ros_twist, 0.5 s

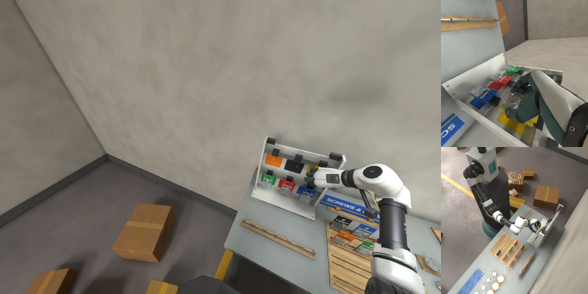R 640 -163 232, 66 0 -75, -20 96 -17, 40, tips 15 17 124, 21 68 125, 4 76 126, -13 72 122, -28 70 110. Base. Camera 72 34 751, 72 35 -60, 43 -90 0

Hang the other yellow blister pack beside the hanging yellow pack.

twist: {linear: {x: 0.009, y: 0.000, z: -0.013}, angular: {x: 0.00, y: 0.00, z: 0.00}}
gripper: {position: 0.025}
thumb: {thumb_x: 0.000, thumb_y: 0.000, thumb_z: 0.000}
index: {index_x: 0.000, index_y: 0.000, index_z: 0.000}
middle: {middle_x: 0.000, middle_y: 0.000, middle_z: 0.000}
ring: {ring_x: 0.000, ring_y: 0.000, ring_z: 0.000}
little: {little_x: 0.000, little_y: 0.000, little_z: 0.000}
cmd_vel: {linear: {x: 0.000, y: 0.000}, angular: {z: 0.000}}
